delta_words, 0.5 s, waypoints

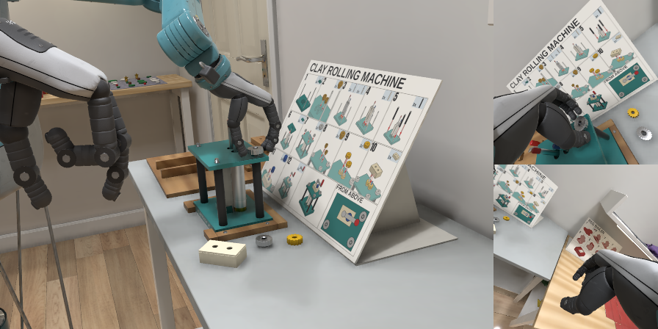R -147 130 396, 0 100 0, 100 0 7, 24, tips 15 19 125, 15 74 125, 6 43 74. L -4 241 898, 0 100 -1, -88 0 -48, 35, tips 16 -22 125, 23 -72 125, 6 -71 125. Base. Camera 393, -2 29 96, 100 8 0

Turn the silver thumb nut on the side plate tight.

R right 0 open 1t500500500i500500500m500501500 L left 1 down 2 near 1 tipaway 1 ccw 40 close 1t499500500i500501500m500500500 B500500500
